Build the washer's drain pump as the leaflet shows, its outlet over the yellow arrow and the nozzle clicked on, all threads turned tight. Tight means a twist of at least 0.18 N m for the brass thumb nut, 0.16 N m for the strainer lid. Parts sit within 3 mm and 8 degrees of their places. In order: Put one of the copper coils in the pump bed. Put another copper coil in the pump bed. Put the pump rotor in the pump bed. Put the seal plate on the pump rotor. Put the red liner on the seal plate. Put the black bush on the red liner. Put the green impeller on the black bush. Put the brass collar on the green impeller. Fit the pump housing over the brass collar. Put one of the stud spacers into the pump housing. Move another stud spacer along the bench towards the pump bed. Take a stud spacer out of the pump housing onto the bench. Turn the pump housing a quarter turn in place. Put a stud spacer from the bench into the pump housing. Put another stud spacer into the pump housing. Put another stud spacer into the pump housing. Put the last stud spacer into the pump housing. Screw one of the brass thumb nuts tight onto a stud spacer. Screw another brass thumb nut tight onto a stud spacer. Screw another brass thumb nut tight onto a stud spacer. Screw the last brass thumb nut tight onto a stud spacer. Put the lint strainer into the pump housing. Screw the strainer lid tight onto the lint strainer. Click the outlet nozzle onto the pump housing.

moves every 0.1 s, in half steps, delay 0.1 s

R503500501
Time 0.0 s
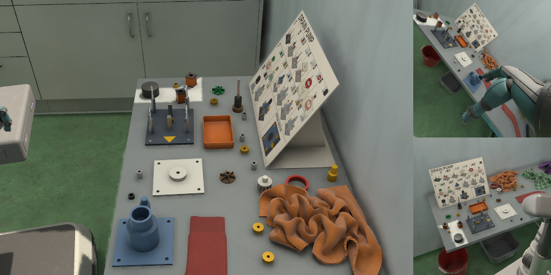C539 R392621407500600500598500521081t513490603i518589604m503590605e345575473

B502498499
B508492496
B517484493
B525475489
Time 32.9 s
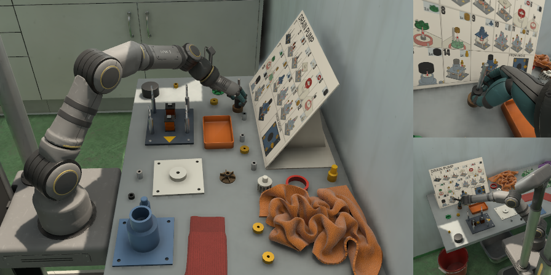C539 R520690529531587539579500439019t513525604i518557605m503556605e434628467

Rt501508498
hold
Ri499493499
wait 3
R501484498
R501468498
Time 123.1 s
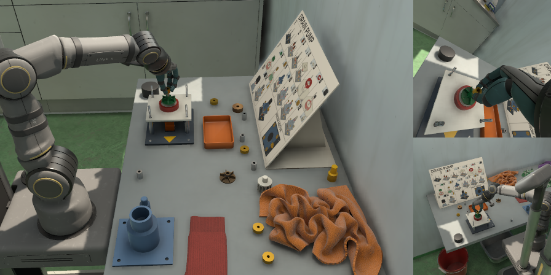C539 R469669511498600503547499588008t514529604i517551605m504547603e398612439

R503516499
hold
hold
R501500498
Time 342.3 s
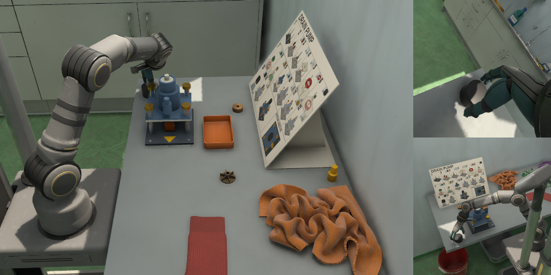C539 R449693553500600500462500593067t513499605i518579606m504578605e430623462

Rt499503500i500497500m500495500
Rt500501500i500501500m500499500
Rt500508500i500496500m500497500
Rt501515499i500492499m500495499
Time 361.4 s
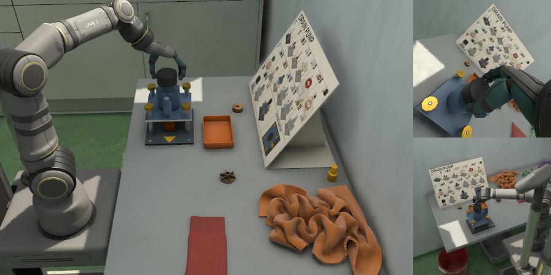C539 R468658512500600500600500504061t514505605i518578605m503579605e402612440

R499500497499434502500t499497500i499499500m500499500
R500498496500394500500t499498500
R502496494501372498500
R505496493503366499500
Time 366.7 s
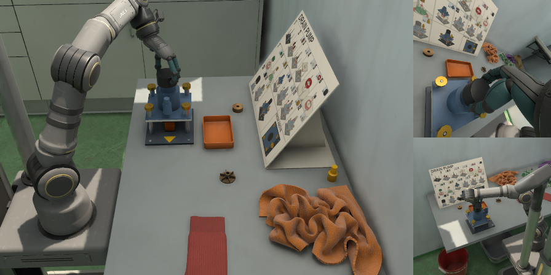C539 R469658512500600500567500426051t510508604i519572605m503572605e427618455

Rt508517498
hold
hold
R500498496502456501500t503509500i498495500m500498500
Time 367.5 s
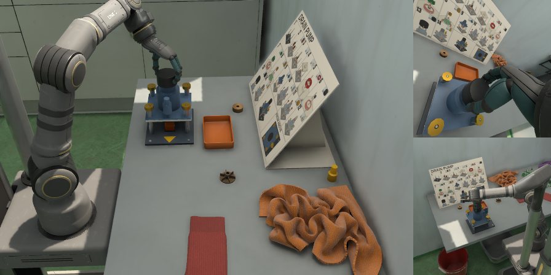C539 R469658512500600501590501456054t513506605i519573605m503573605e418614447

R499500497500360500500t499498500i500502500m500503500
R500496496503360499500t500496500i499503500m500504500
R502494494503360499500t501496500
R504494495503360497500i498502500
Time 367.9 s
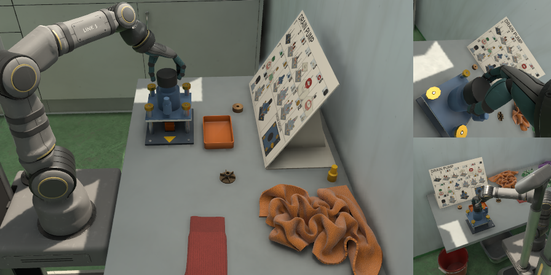C539 R468658512498600499594502535060t511504605i519577605m503577605e398612438

R504496495503360499500t501499500i499500500m501499500
R503498497503360499500t501500500i500499500
R503498499503366499500t501502500i500497500m500497500
R503498499503400499500t501504500i500495500m500495500
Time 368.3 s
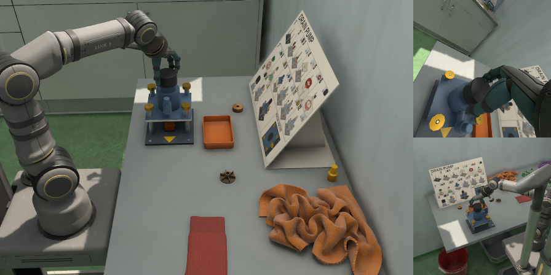C539 R468658511500600499539501592064t512502605i518578605m504578605e402612434

R503498499502448501500t501504500i500495500m500495500
R501500498502514501500t500504500i499500500m500501500
R499500497500568500500t500501500i500499500m500499500
R498500499500602500500t500504500i500496500m500498500
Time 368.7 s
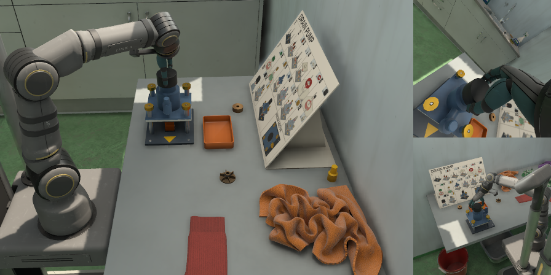C539 R468658511500600500501500600057t513506605i518575605m503575605e409612437

R500498500500610500500t500509500i500492500m500495500
R502498501503584499500t501515499i499488500m500493500
R503498497501552498500i499489500m500493499
Rt504515498i499487499m500492499
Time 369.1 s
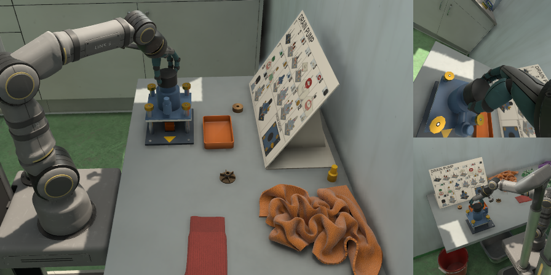C539 R468658512499600500555501584052t511509605i519574605m503574605e400612434

Rt506516498
Rt507516498i498488499
Rt508516498
hold
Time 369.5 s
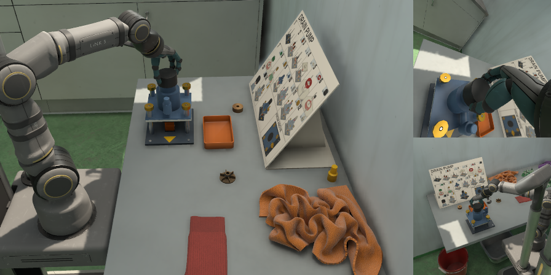C539 R468658512500600500562500578051t509509604i520573605m504574605e399612434

hold
R503498499500518500500
R503500499500534500500t508516498i497488499
R504500500500548500500
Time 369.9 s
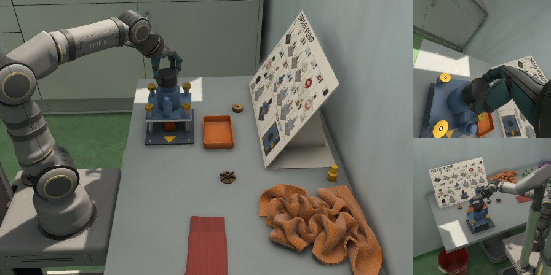C539 R468658512500600500564500577051t510509604i520573605m504574605e399612434

R505502498500550500500
R506500496500538500500
R506500496t508515499i497490500
hold
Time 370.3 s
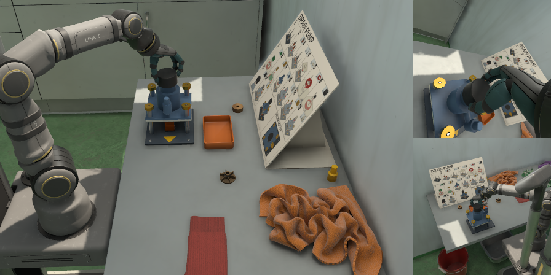C539 R468658512500600500581500559051t510509604i519572605m504573605e397612435

Rt510514499i497491500m499495500
Rt508517498i498489499
Rt508518498
Rm500496499
hold
R500500500500510500500
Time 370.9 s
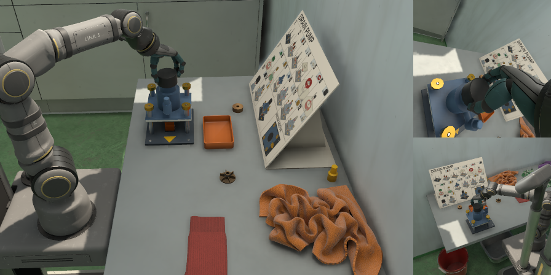C539 R468658512500600500582500557051t512508604i518572605m503572605e397612435

R500500500500526500500
R500498500500542500500
R500496500500550500500
R500496500503544499500
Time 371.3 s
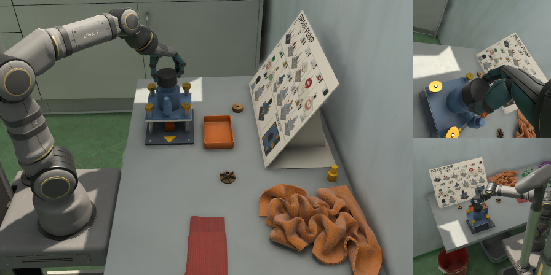C539 R468658512500600500590500545051t510508604i518572605m503572605e397612436

R501496498503530499500t512517498
hold
hold
hold
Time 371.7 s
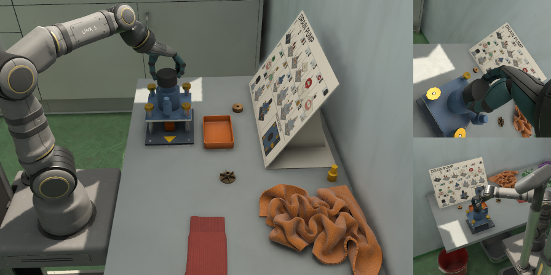C539 R468658512500600501595500531051t513509604i519572605m503573605e398612437

hold
R502496494t503508500i499495500m500496500
R502494494t499500500i499500500m500499500
R502492494t500499500i500501500m500501500
R502488494t500499500i500501500m500502500
R501476496t500498500i500502500m500502500
R505468493t500498500i500502500m500503500
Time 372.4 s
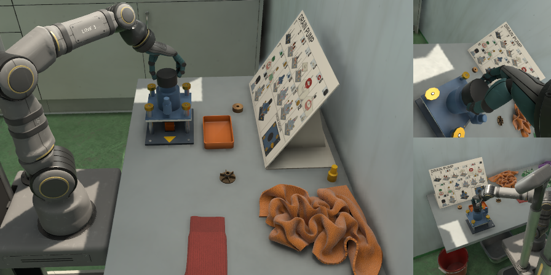C539 R468657512500600501596500529055t513507605i519574605m504575605e398612437

R519470475499498497500t500495500i499504500m500503500
R538484453500496496500i499502500m500501500
R559500429500494494500
R572512410500494494500
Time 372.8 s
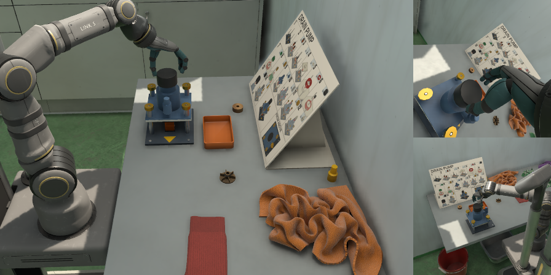C539 R471653509501600500595499530062t513503605i518578605m503578605e397612437

R578522400500494494500
R583524395498494493500
R583526395499494491500
R584526396499494491500t500502500i500497500m500497500
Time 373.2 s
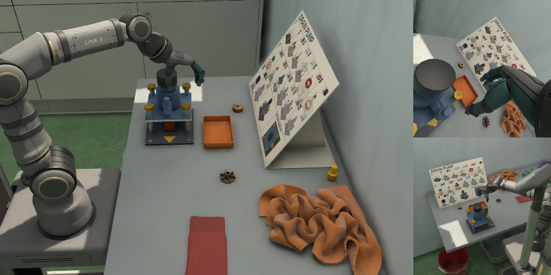C539 R483656493505600500594495534063t513502605i518577605m503578605e395613434

R584528396499494491500t500508500i500492500m500492500
R584528396501494492500t500512500i500488500m500488500
R583526395501494492500t499511500i500488500m500488500
R583526395499494491500t499510500i500495500m500495500
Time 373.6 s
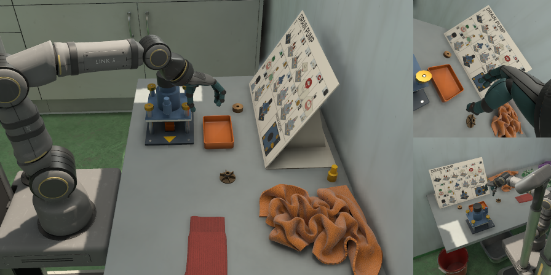C539 R497660476510600501592491537049t513508605i518570605m504570605e397612433

R584526396499494491500t500503500i500495500m500495500
R587528399499494491500t500503500
R592528403500494489500m500498500
R596530409500494489500t501508498i499495499m500497499
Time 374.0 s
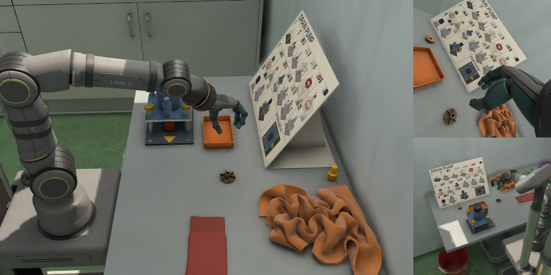C539 R511665459514599502590486541033t513516605i518562605m504562605e406612433

R603528418500494489500t500502500i500498500m500499500
R610528430500494489500t500499500i500501500
R618528446500492489500
R624528465503492488500
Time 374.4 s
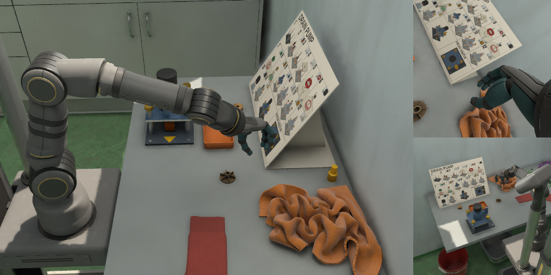C539 R529669445519598503588481544028t513519604i518559605m504560605e421614436

R627528490503490488500
R629526512503492488500
R627522531503492488500
R626520541502494490500
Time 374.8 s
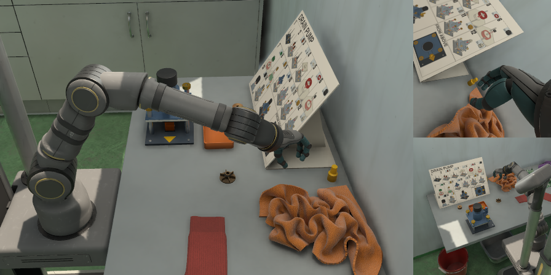C539 R550674441525597505584476548030t513518604i518561605m504561605e441622436

R616520544502494490500
R604522541503494493500
R579526534503496493500
R554526526502496494500
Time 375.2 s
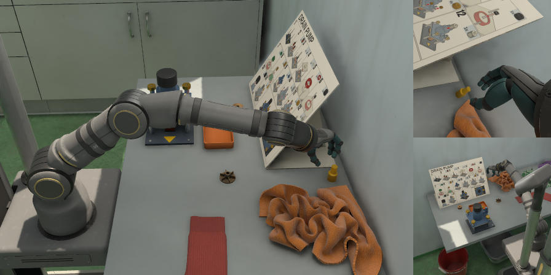C539 R570678447529595506581472551030t513518604i518561605m504561605e459639437

R529522514
R513516505
R504512501
R500508500
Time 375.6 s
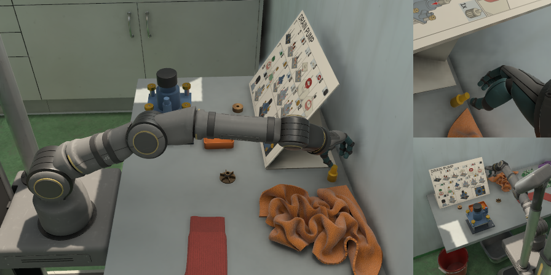C539 R577682450531595507580470552030t513518604i518561605m504561605e465650436

hold
hold
hold
R500498500
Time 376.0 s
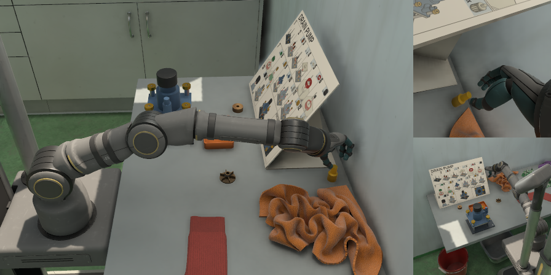C539 R577683451531595508580469552030t513518604i518561605m504561605e465650436

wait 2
R499512502
R499524504
R498532506
R499532504t500502500i500498500m500497500
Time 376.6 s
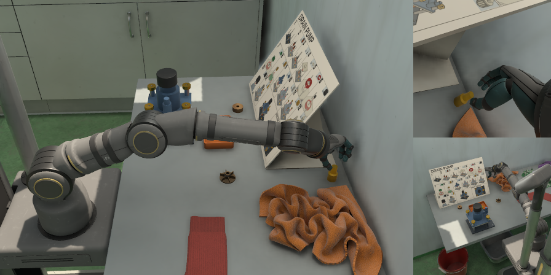C539 R577686451531595508580469552030t513518604i518561605m504561605e465650436

R499528502t500505500i500495500m500495500
R500524500m500495500
R499516497t500504500i500495500m500495500
R499508497t500504500i500495500m500495500
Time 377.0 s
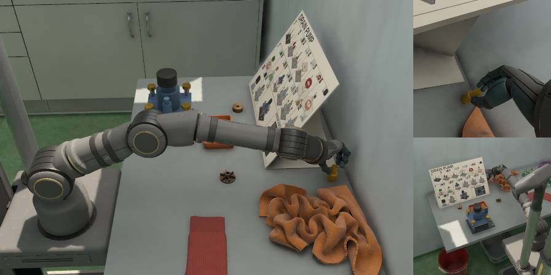C539 R577690452531595508580469552021t513522604i518556605m504556605e465650437

Rt500504500i500495500m500495500
Rt500504500i500495500m500495500
Rt500504500i500495500m500496500
Rt500502499i500498499m500499499
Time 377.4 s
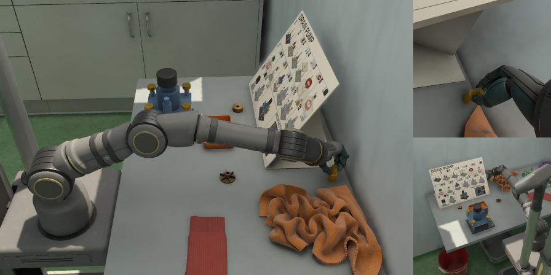C539 R577691451531595508580469552012t513525605i518551606m504550606e465650437

Rt501507498i499496498m500499499
R500500500t501512496i499493497m500497498
Rt501513496i499492497
Ri500491497m500496498
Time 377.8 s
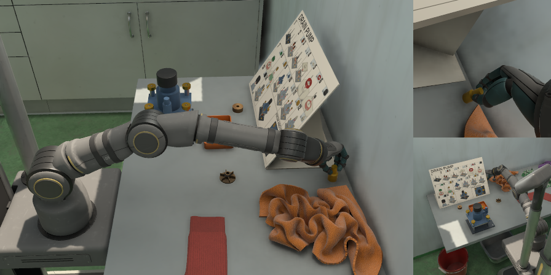C539 R577691452531595508580469552010t513527604i517551605m504549605e465650437

Rm500497499
hold
Re501500509
Re502504518
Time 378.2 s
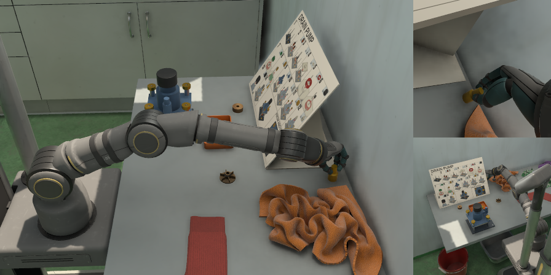C539 R577691452531595508580469552009t513527604i518550605m503548605e465650437

Re501506524
Re501508524
Re501510524
R494488498
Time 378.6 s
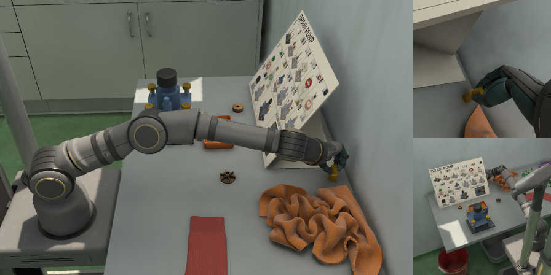C539 R577691452531595508580469552009t512527604i518550605m503548605e465650440

R487472495500502500500
R462460487501504498500
R433456480500508500500
R403458474500508500500e413384524
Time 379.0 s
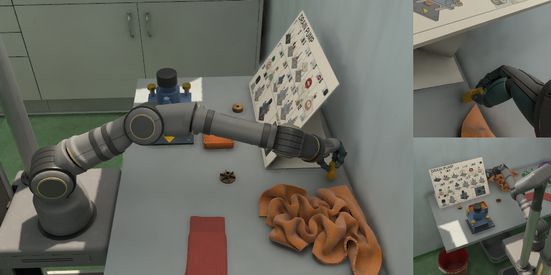C539 R574687450532594507580469551009t512527604i518550605m503548605e463647443

R382462472500510500500e396384517
R371462479500510500500
R366462492499512502500
R367462510499512502500
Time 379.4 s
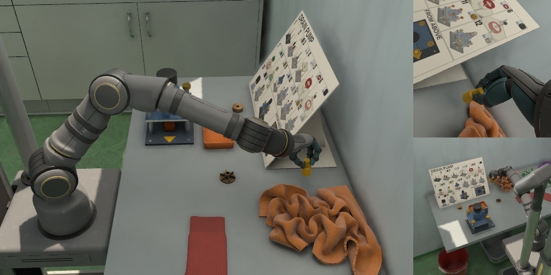C539 R555680446533594506583468546009t512527604i518550605m503548605e447628446

R371462526499512502500
R379462538501510503500
R386462547500510504500
R396464551500508504500
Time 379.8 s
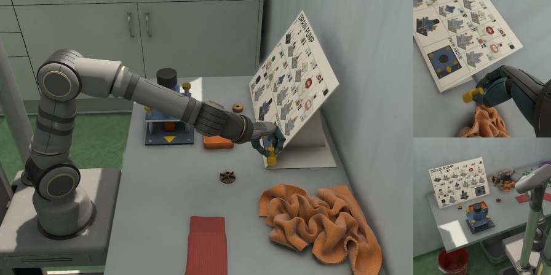C539 R533674451533594503586468540009t512527604i518550605m503548605e424615441

R404464557499508502500
R409462561500506500500
R407458566501508498500t503512496
R400456572501508498500
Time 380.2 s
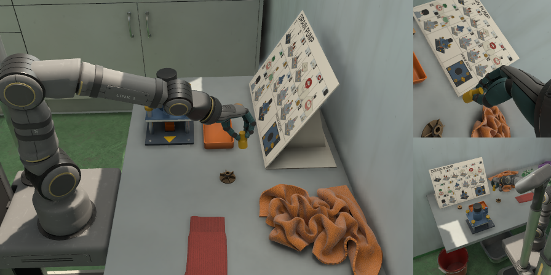C539 R516668461532595502588469536009t512527604i518550605m503548605e407612431

R397456575498510499500
R395458579498510499500
R395460579499512502500
R395460581501510503500
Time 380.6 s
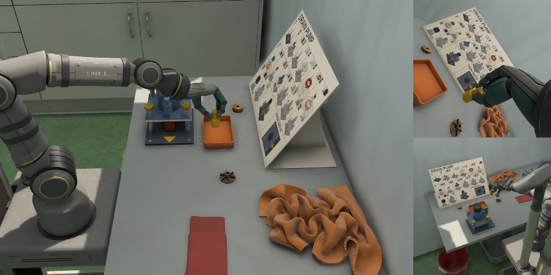C539 R499661473533594500590468531009t513528604i518550605m503548605e392613431

R394460578501510503500
R396460577500510500500e452520496
R401464575500508500500e474512483
R411472568502508501500e497504475
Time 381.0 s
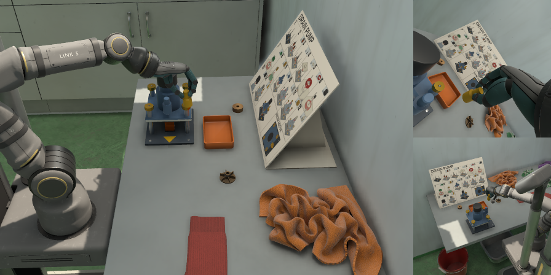C539 R481654486533594497592469525009t514528604i518550605m503548605e380617432

R430486552501506503500e505500483
R451500537501506503500e503500493
R476510518
R490512509t501512496i499491497m500499500
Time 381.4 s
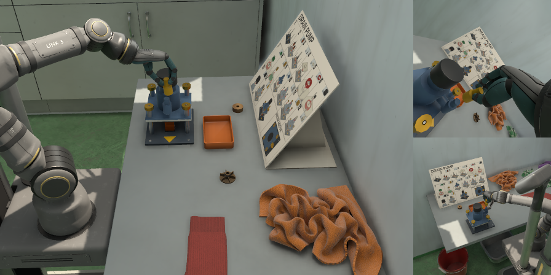C539 R469652495532595497593469522009t514528604i518550605m503548605e379618429

R500512500
R503508499e506498496
Re507498494
hold
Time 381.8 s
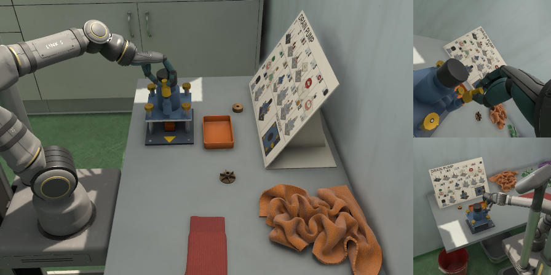C539 R468654496532595497593469521009t513528604i518551605m503548605e379618429

hold
hold
R503502499499500502500
R503504499499500504500
R503504499498500506500
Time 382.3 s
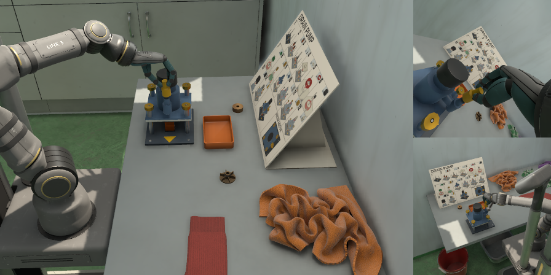C539 R468654496532595497593469521009t513528604i518551605m503548605e380617428

R503506497497500507500
R503504497497500507500
R503504497498500506500
R503506499499500504500
